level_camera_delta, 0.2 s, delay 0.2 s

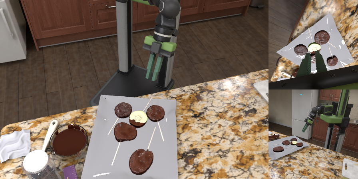R 68 707 741, -22 89 -40, 87 0 -49, 14. Camera 867, 0 73 69, 100 0 0

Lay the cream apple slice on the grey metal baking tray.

done
